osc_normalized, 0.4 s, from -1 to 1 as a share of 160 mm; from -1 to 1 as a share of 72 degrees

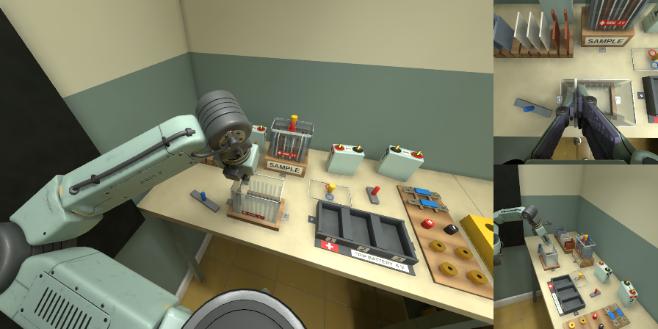R 591 -10 142, 42 -14 -90, -34 -94 -1, 3. Base. Head -2 42. Camera 240 -3 497, 74 -3 -67, -3 -100 0

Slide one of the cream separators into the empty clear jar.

[0.005, -0.003, -0.228, 0.000, 0.000, 0.000, 1.00, 0.000, 0.000, 0.000, 0.000, 0.000]
